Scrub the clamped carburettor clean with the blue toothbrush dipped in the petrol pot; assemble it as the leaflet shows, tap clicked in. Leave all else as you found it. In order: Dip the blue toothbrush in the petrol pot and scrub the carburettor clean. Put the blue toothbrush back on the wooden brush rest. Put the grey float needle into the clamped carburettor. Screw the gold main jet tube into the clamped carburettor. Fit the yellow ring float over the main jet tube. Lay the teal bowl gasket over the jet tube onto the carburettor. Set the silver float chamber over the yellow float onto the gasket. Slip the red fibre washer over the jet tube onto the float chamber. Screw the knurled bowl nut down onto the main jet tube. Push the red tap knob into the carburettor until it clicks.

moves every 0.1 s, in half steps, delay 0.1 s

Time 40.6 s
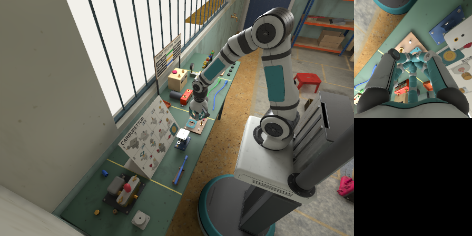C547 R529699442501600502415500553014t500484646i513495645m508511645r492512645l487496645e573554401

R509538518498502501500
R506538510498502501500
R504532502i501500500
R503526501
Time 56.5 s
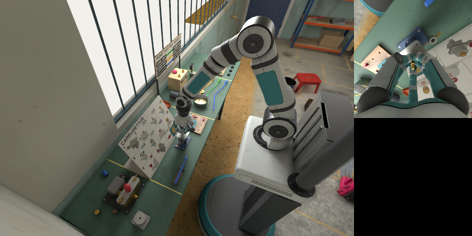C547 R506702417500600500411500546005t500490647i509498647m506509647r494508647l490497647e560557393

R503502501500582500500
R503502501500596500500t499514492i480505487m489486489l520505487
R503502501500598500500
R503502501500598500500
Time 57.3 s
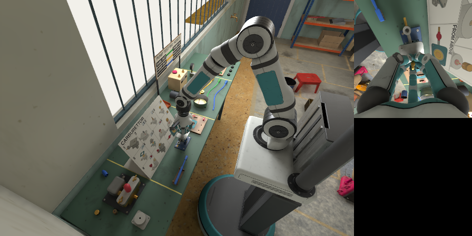C547 R506702417500600500521500598005t500490647i509497647m506508647r494508647l490497647e560557393

R503502501500598500500
R503502501500598500500
R503502501500598500500
R503502501500598500500
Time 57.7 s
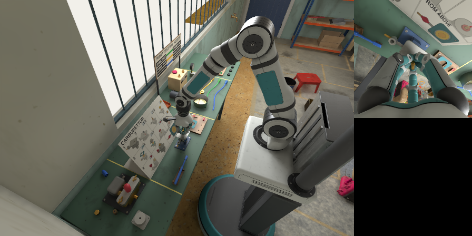C547 R506702417500600500581500559005t500490647i509497647m506509647r494508647l490497647e560557393

R503502501500600500500
R503502501500600500500
R503502501500592500500
R503502501500556500500
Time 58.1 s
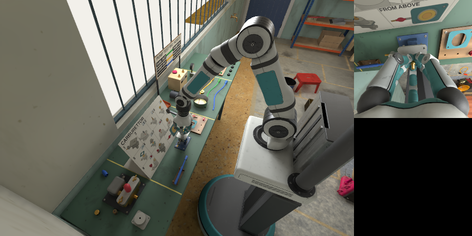C547 R506702418500600499599500490005t500490647i509497647m506509647r494509647l490497647e560557393

R503502501500520500500
hold
hold
Rt499511494i485503491m492489492r509486491l516503491
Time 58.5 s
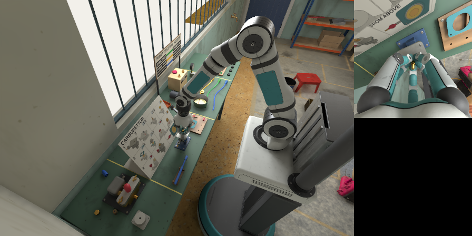C547 R506702418500600499596500473005t500490647i509497647m506509647r494509648l490497647e560557393

Rt500504498i495501497m497496497r503495497l505501497
R502502499500498500500t500499500i501500500m500501500r500501500l499500500
hold
Rt500499500m500500499r499500500
R503502501500492500500t500499500i500499500m500500499r499500500l499499500
R503502501500454500500t500497499i503499499m501502499r498502499l497499499
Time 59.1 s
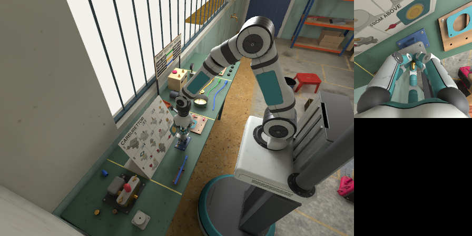C547 R506702417500600499597500475009t500488647i511497648m507510647r493510648l489497647e560557393

R503500501500416500500t500494499i506497499m503504499r496504498l494498499
R503498501500400500500i506497499m503503500r497504498l495498499
R503498501500396500500t500498500i504498500m501501501r498502500l498499500
R504496500500396500500i501499501m500500501r500501501
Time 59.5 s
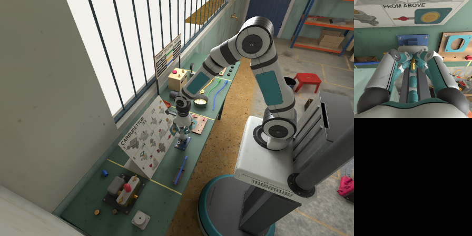C547 R506703418501600500594500535018t500483646i516495646m510513646r490513646l484495646e560557393

R504496500498396501500i499500500
R503498501498396501500r501499500
R501498502500396500500
R502498499500396500500
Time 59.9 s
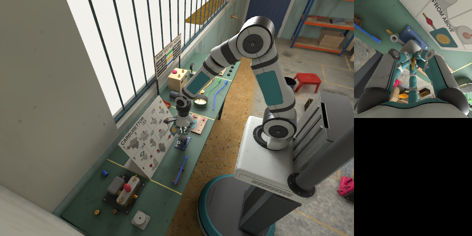C547 R506702417501600500541500591017t500484646i516495646m509513647r490514647l484495646e560557393

R502496499500396500500
R503496501498394501500
R503498501498394501500
R503498501500396500500
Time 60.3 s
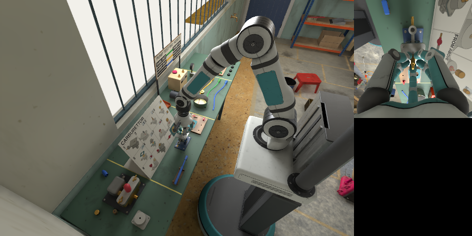C547 R506702417500600500463500593017t500484646i516495646m509513647r491513647l484495646e560557393

R503498501500396500500
R503496501500396500500
R503496501500396500500
R503498501498396501500
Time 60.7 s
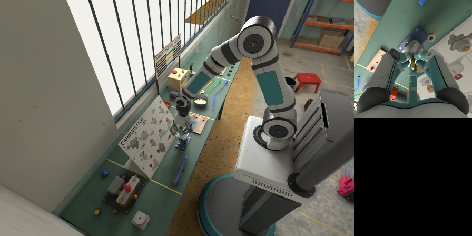C547 R506701417500600500408500539017t500484646i516495646m509513647r491513647l484495646e561557393

R503500501498396501500
R503498501501396502500
R503498501501396502500
R503498501500396500500
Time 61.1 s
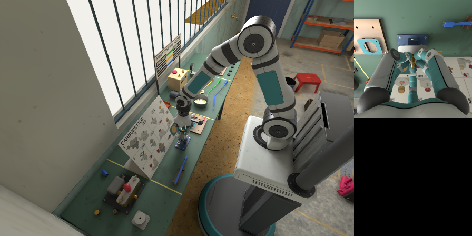C547 R506701417499600500407500462017t500484646i516495646m509513647r491513647l484495646e561556393

R501498502500396500500
R501498502500396500500
R503500501500396500500
R503500501500396500500
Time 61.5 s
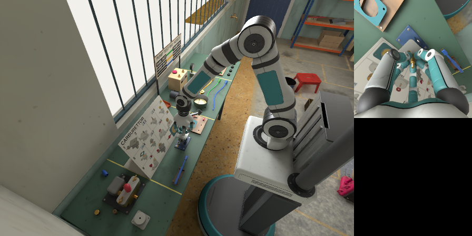C547 R506701417500600500462500408017t500484646i516495646m509513647r491513647l484495646e561557393

R503498501500396500500
R503498501500394500500
R503498501498394501500
R503498501498396501500
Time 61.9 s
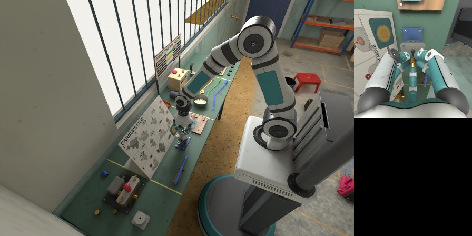C547 R506702417500600500539499408017t500484646i516495646m509513647r491513647l484495646e561557393

R503498501501404502500
R503498501501440502500
R503498501500478500500
hold
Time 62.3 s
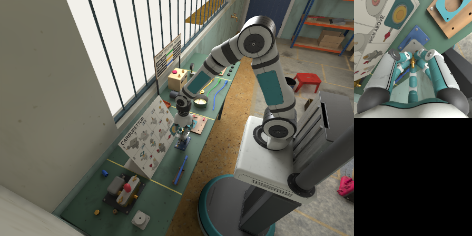C547 R506701417500600500582500443017t500484646i516495646m509513647r491513647l484495646e561557393

hold
Rt500501500i499500500m499498500r501498500l501500500
R503500501500502500500t500505500i496501500m497495500r503496500l504501500
Rr503496500
R503498501500502500500t500505500i496502500m496495500r503495500l505502500
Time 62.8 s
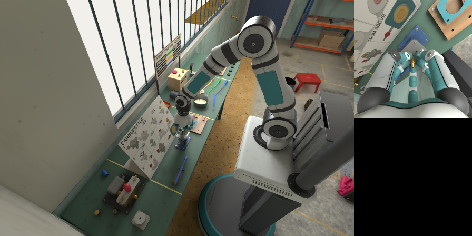C547 R506702417501600500582499443011t500486647i514495647m508511647r492511647l486495647e561557393

Rt500501500i495502500m496495499r503495500l505502500
R503498501498510501500i495502500m496495501r501498500l505502500
R503500501500546500500t500500499i494502499m499499498l502501499
R503500501500584500500t500504498i495502497m496494496r504495497l505502497
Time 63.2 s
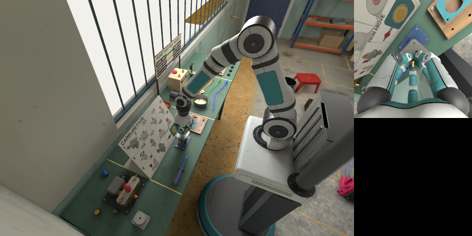C547 R506701417500600499577499436007t500487647i511496648m506509650r493509648l489496648e561557393

R500500500500600500500t500509495i490504493m492489491r508489492l512504492
R501500502500604500500t500513493i484506489m488483487r512483488l518505488
R503498501500604500500t500514492i482507487m486482485r512482486l520505487
R503498501500604500500t500513493
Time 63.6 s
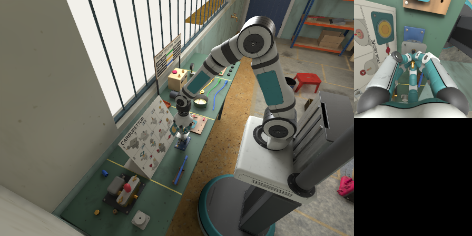C547 R506702417500600499513499401004t500489646i510496647m506507648r495508647l490497647e561557393

R503498501502604499500
R503498501502604499500
R503498501500604500500i483507489
R503498501500606500500
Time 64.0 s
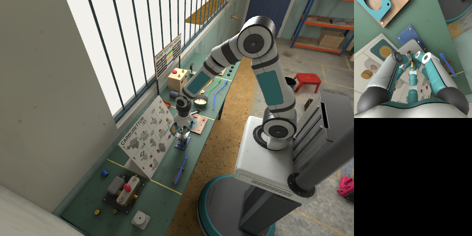C547 R506702417500600500439500421004t500489647i509496646m506507648r495508647l490497647e561557393

R504498502500606500500
R503498501500604500500
R504498500500604500500
R504498500500604500500
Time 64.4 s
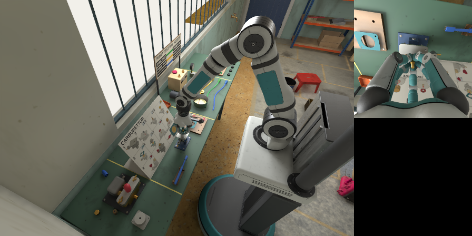C547 R506702417500600500401500488004t500489647i510496647m506507648r495508647l490497647e561557393

R504498500500604500500
R504498500500604500500
R504498500500604500500
R504498500500604500500
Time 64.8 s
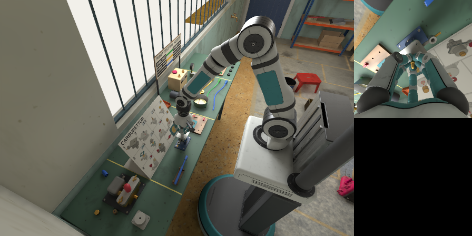C547 R506702418500600501422499562004t500489647i510496647m506507648r495508647l490497647e561557393

R504498500500606500500m485483485l519504488
R504498500498606501500
R504498500498604501500
R503498498499604498500
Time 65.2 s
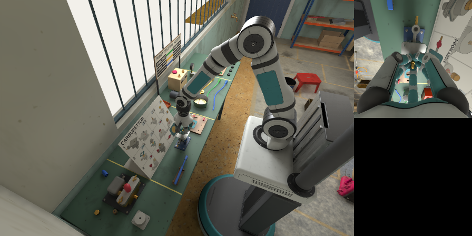C547 R506702418500600500490500599004t500489647i510496647m506508648r495508647l490497647e561557393

R503498498499604498500
R503498498500604500500
R502498499500604500500
R502498499500604500500
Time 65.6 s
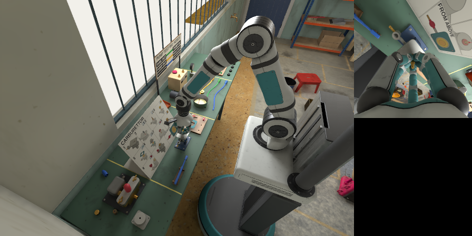C547 R506702418500600500563500578004t500489647i510496647m506508648r495508647l490497647e560557393

R502498499500606500500
R502498499500606500500
R502498499500604500500t500513492r511482486
R502498499500596500500
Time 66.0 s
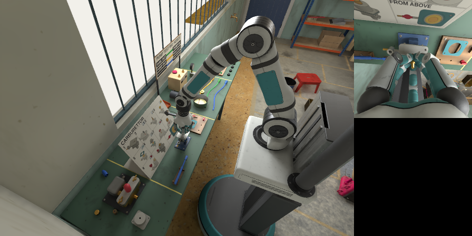C547 R506702417501600499600499509004t500489647i510496647m506508648r495508647l490497647e560557393

R502498499500560500500
R502498499501522502500
hold
hold
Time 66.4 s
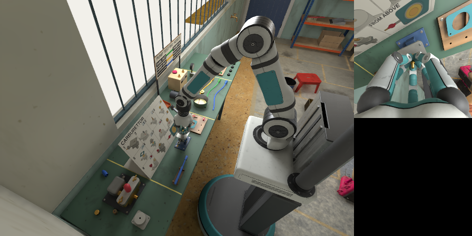C547 R506702417500600500596500472004t500489647i510496647m506508648r495508647l490497647e561557393

Rt500510495i487506492m489487490r508486491l515503492
R500498500500498500500t500503498i496502497m496495497r503495497l505501497
Rt500499500i501500500m500501500r500501500l499500500
R503500501500498500500
R503500501t500499500m500500499r500500499
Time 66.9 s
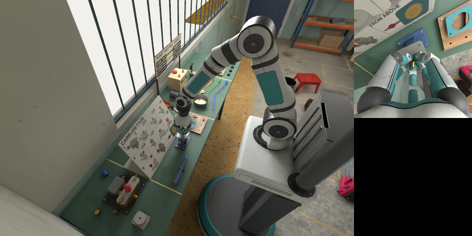C547 R506702417500600500596500473007t500488647i511496647m507509648r494509648l489497647e560557393

R503500501500490500500i500500499m500500499r499500499l499499499
R503498501498454501500t500497499i503499499m501502499r498502499l497499499
R502498499498416501500t500495499i505498499m503505499r496505499l496498499
R503498501500400500500t500496500m503505499r497504500l497499500
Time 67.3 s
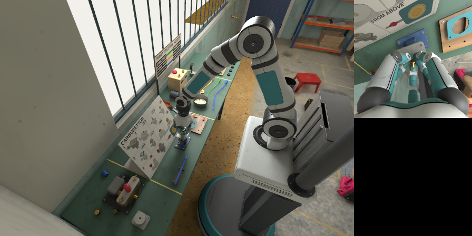C547 R506702417500600499600500497011t500486646i513496646m507510647r493511647l487496646e560557393

R503498501500396500500t500499500i502499500m502503499r498502500
R501498502500394500500m501501500
R501498502500396500500t500501500i499501500
R503498501498396501500m500499500
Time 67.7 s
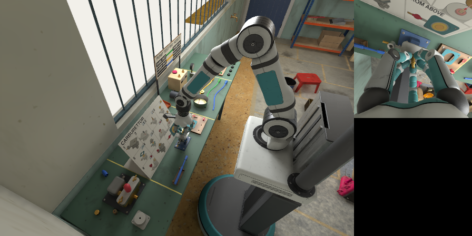C547 R506702417501600500572499569018t500483646i516494646m510514647r490513647l485495646e560557393

R503498501498396501500
R503498501501396502500
R503498501501394502500
R503498501500394500500
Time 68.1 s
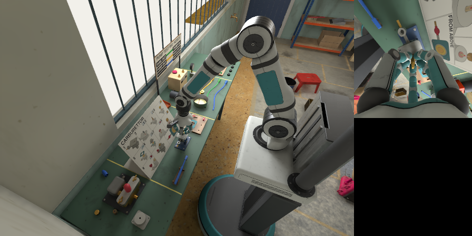C547 R506702417500600500502500600017t500484646i515495646m510513646r490513647l485495646e561557393

R501498502500396500500
R501498502500396500500
R503498501500396500500
R503498501500396500500
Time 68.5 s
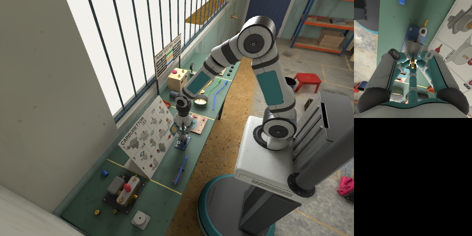C547 R506702418500600501430500571017t500484646i515495646m510513646r490513647l485495646e561557393

R503500501500394500500
R503500501500394500500
R503498501500396500500
R502498499500396500500
